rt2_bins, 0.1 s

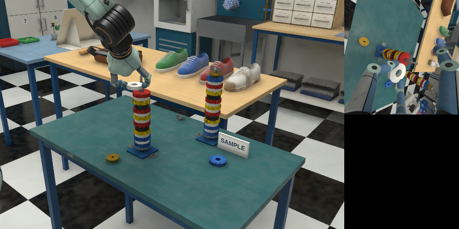R 422 -200 282, 53 40 -75, 85 -21 48, 81, tips 0 -16 147, 71 41 147, -43 22 147. Base. Camera -248 -930 612, 70 58 -41, 65 -76 2

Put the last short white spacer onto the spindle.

0 139 135 132 128 128 130 138 128 128 128 128 128 128 128 128 128 128 128 128
